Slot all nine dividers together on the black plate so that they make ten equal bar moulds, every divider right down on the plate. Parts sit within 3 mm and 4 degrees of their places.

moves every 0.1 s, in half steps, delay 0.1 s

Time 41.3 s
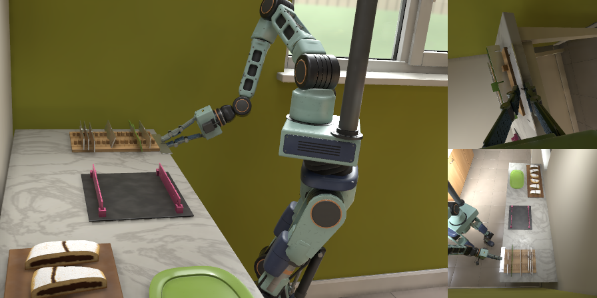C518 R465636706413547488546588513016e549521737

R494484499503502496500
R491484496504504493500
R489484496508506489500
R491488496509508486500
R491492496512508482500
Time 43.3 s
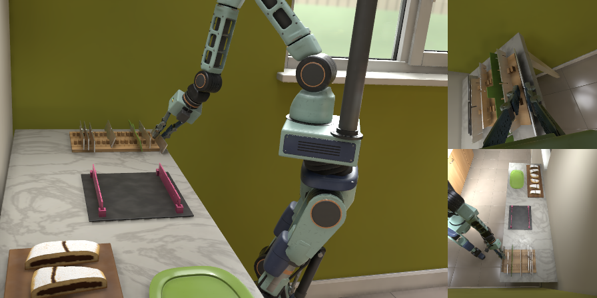C518 R459631703447576536584547526015e520492681

hold
R506504501
R509506504500498500485
hold
R502502500
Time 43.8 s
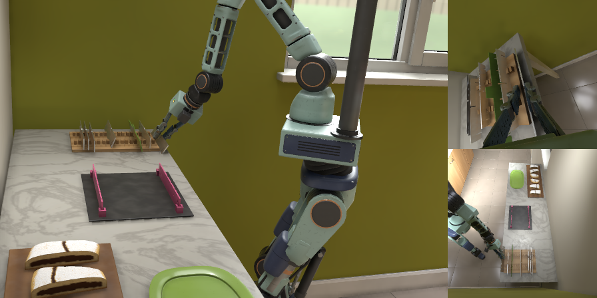C518 R460632703446576536584547526014e520493681

hold
hold
hold
R500500500
R500488500
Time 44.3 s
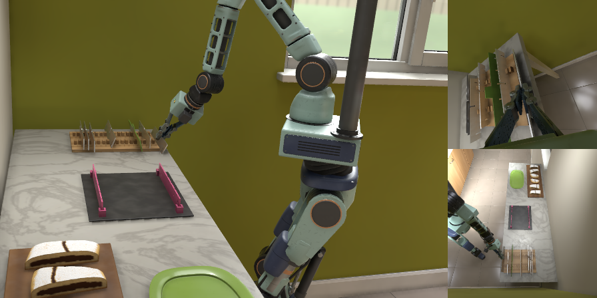C518 R460632703446576536584547527002e520493682

R500474500
R500458500
R501448496
R501436476503504505500
R502428451505506507500
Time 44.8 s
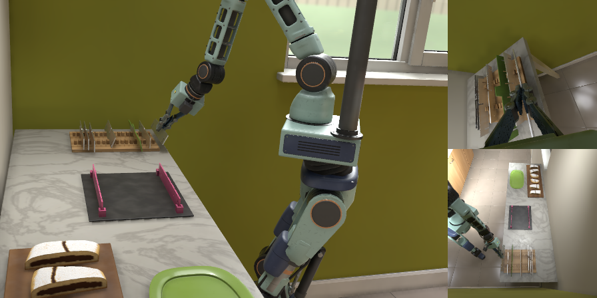C518 R460622702446576536584547527002e526487678

R502436423507500506500
R504452405509490504500
R504466395510480500500
R502474392511472494500
R502480392514468493500
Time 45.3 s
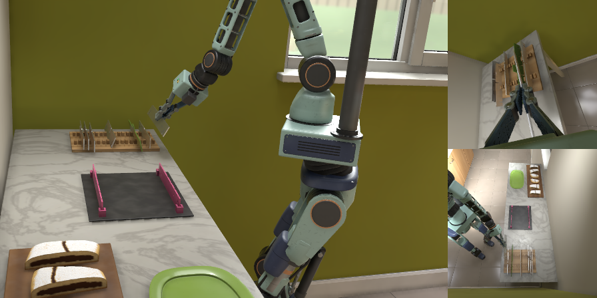C518 R461608679441572537580547537002e538478662

R502484392514466493500
R504488395512464490500
R503490396512464490500
R503492396514466491500
R503494396514466491500
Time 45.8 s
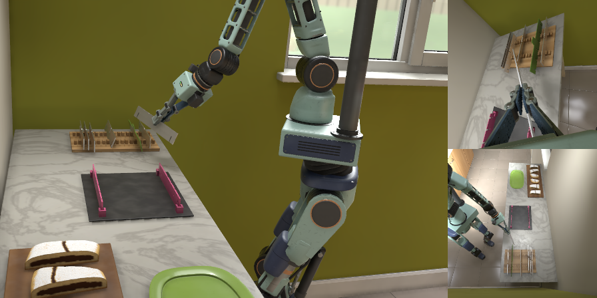C518 R462605651436573526566534567002e543476654

R502498402513466488500
R502498404513464488500
R503500407512466490500
R503500407514466491500
R503502409512464490500
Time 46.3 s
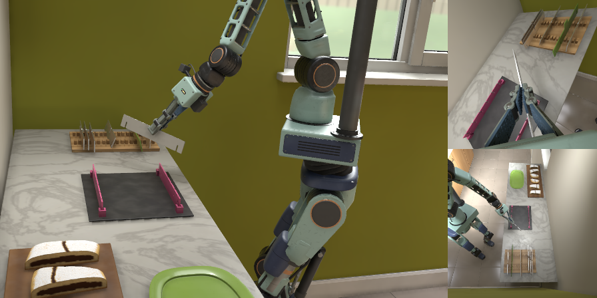C518 R463604624437576516544519588002e543477647

R502504411512464490500
R502504413512464492500
R504504413512464492500
R504506413510464492500
R503506417510464492500
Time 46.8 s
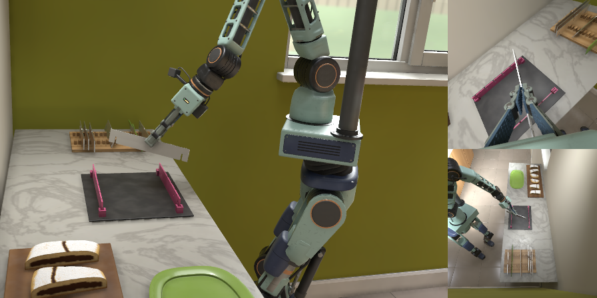C518 R464605600440580505514504599002e539480642

R503508417509464494500
R504512415508464493500
R503516409506464493500
R504520403504466493500
R504526405500474492500
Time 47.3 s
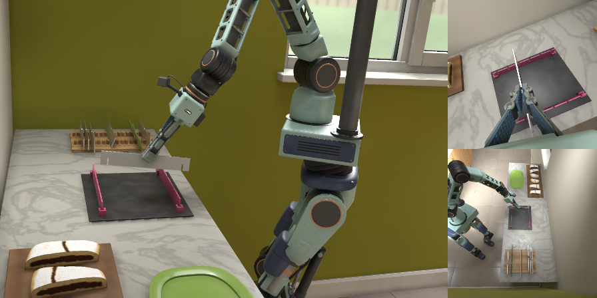C518 R465609576447584492481497598002e532485637

R503530419497484493500
R503530447497490495500
R501524474496494497500
R500512492
hold
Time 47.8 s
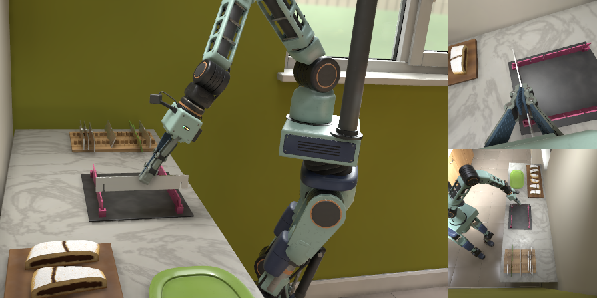C518 R466616561452587485469500595002e523493630

hold
hold
hold
R500508500
R500516498
R500518498500502500500
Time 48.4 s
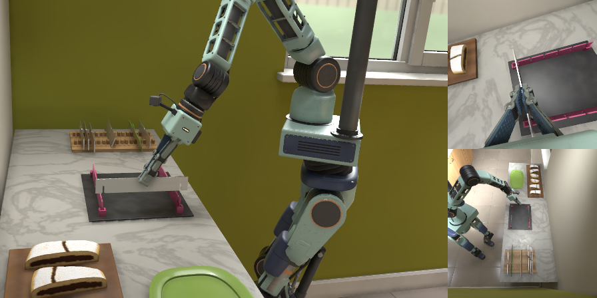C518 R466617561452586485469500595002e523494630

R500516500
R500514500
R500514500
R500518500
R500520500
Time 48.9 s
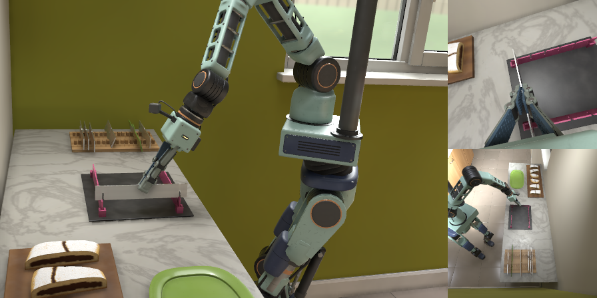C518 R466621561452586485470500595002e521496627

R498522500
R496524499
R496522499
R496522499
R498522500
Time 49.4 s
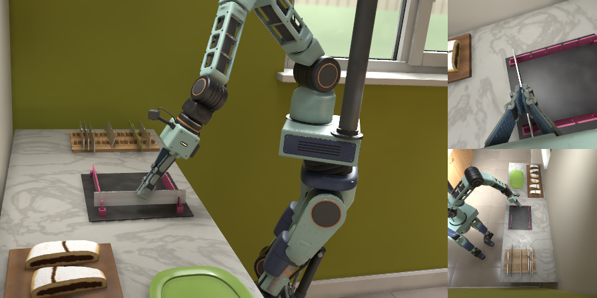C518 R465626561452586485470500595002e520498625

R498520500
R502520500
R502522500
R500518500
hold
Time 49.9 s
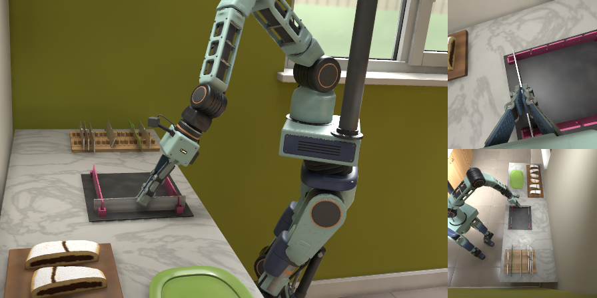C518 R465629561451586485470500595002e518501623

hold
R500508500
R500502500500500498510
R500500500500500498504
R500498500500500498500
hold
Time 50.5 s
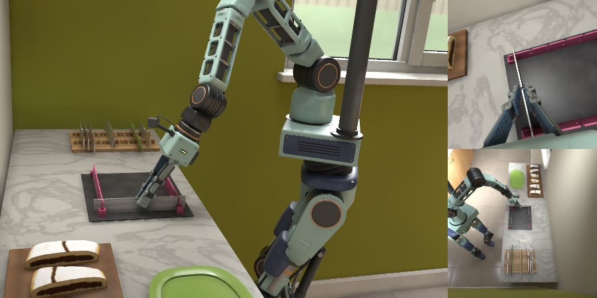C518 R465630561452586485470500595010e518501624

hold
R500490500
R500478500
R500462502
R499450506
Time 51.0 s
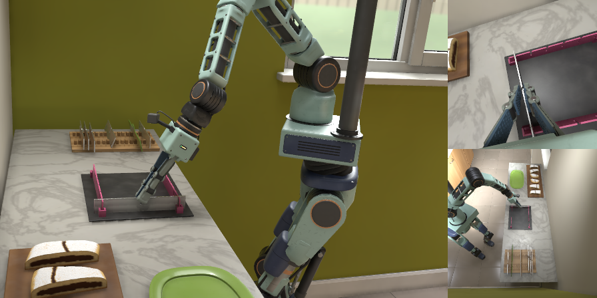C518 R465626561452587485470500595010e519499625

R495444536500502500500
R490448569500506500500
R487460593500516500500
R486472603500524498500
R486482605500532498500
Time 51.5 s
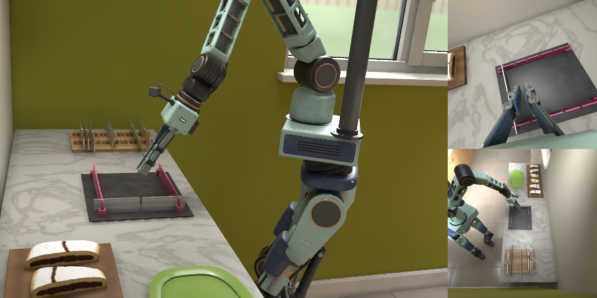C518 R463613576451586489478500597010e525489636

R484486605500538500500
R484490603500540500500
R484492603500540500500
R486494603502538498500
R484494605502540498500
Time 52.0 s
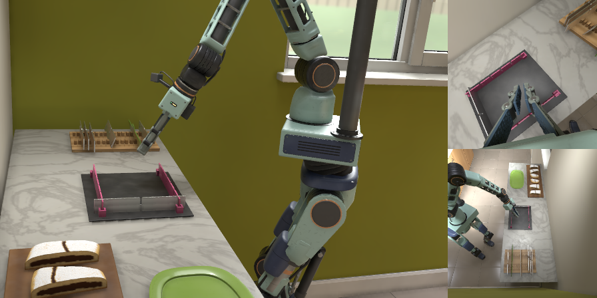C518 R459610604450587505512501599010e531483644

R486496603500540500500
R487496601500538500500
R486496603500538500500
R484498603500538500500
R486500605502540498500
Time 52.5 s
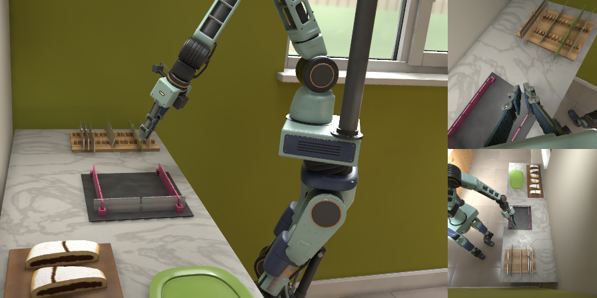C518 R455609633456587522547501588010e533481651

R487500601502538498500
R486500603500540500500
R486500603500540500500e487506516
R486502605500538500500
R487504601500538500500
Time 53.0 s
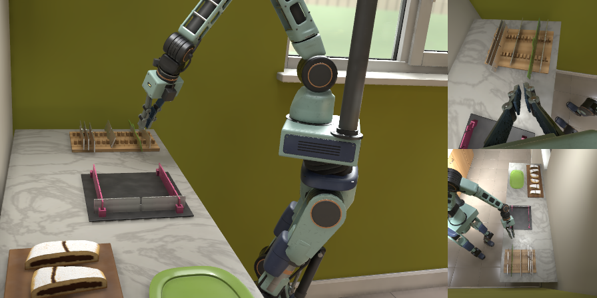C518 R451609661468587537575500566010e530482657

R486506603500540500500
R485506601502538500500
R486510607502534500500
R486512607500528500500
R487516600500518502500
